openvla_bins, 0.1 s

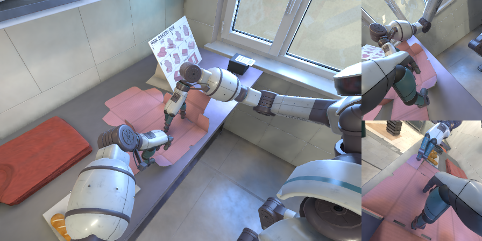R -31 11 966, -6 68 73, -65 52 -54, 70, tips 21 -5 153, 21 115 155, 9 55 81. L -86 137 803, 3 61 79, -66 60 -44, 34, tips 24 -20 138, 24 -95 139, 9 -54 93. Camera 738, 4 -68 -73

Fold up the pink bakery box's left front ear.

128 128 128 128 128 128 118 129 130 128 129 126 128 128 128 128 133 120 129 128 128 128 61 128 128 128 128 128 128 128 128 128
